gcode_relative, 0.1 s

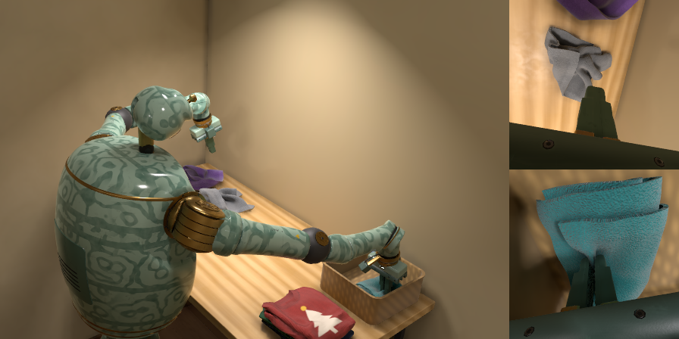R 667 -381 37, 18 0 -98, -1 100 0, 5. L 597 431 228, 34 0 -94, 94 -10 33, 0. Base. Camera -548 -1109 1041, 60 68 -42, 76 -64 6

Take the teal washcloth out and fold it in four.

T1 G91 G1 X0.0 Y0.0 Z0.0 A0.0 B0.0 C0.0 S2.9
T2 G91 G1 X0.0 Y0.0 Z0.0 A0.0 B0.0 C0.0 S0.5
